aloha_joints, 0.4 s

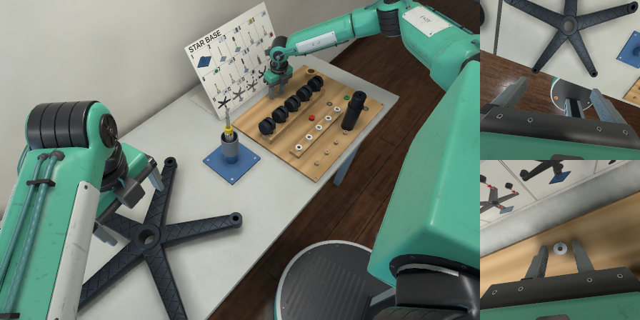R joints 75 57 -104 73 -90 62 -138, 618 -496 12, 0 0 -100, -41 -91 0, 42. L joints 110 54 -94 110 105 -97 56, 528 270 386, 0 0 -100, 0 -100 0, 110. Torso joints 630. Base. Camera 243 350 843, 32 -47 -82, -85 -52 -3
[1.923, 0.949, -1.643, 1.921, 1.837, -1.701, 0.983, 1.00, 1.312, 0.993, -1.814, 1.275, -1.575, 1.088, -2.414, 0.38, 0.630, 0.000, 0.000, 0.000]

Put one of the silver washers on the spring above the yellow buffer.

[1.923, 0.948, -1.643, 1.920, 1.837, -1.701, 0.982, 1.00, 1.311, 0.992, -1.814, 1.273, -1.575, 1.089, -2.419, 0.00, 0.630, 0.000, 0.000, 0.000]
